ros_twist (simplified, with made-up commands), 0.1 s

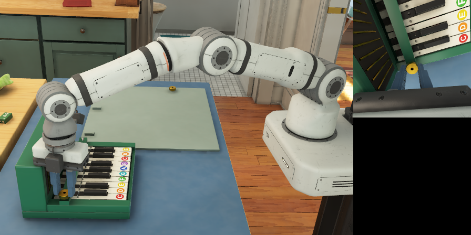R 765 248 959, 0 1 -100, -95 30 0, 24. Camera 647 1046 1571, -15 -87 -47, -99 14 5

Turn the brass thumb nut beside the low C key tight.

twist: {linear: {x: 0.000, y: 0.000, z: 0.000}, angular: {x: -0.01, y: 0.01, z: -2.03}}
gripper: {position: 0.000}
